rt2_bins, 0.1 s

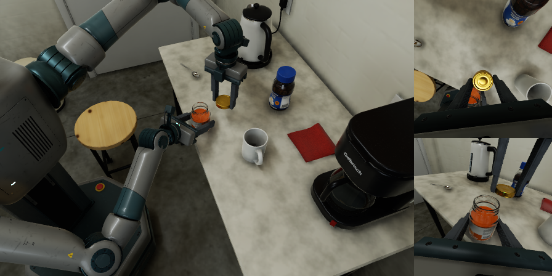R 409 453 34, 16 88 -45, 98 -18 0, 71. L 470 505 108, -1 -1 -100, 99 -14 -1, 60. Camera 750 -141 814, -29 53 -79, 89 45 -3

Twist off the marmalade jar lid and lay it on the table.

0 128 128 128 128 128 128 133 130 130 116 127 129 127 156
